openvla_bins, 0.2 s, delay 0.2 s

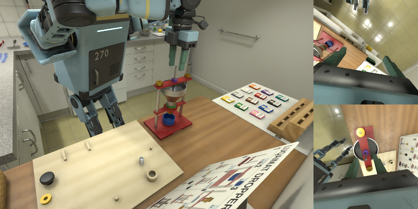R 73 -146 582, -6 83 56, 59 48 -64, 42. L 97 -377 818, -6 83 56, 48 -46 74, 110. Base. Camera 488, 6 -83 -56

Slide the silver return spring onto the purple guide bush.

119 142 115 128 128 128 98 128 128 128 128 128 128 255 128 128 128
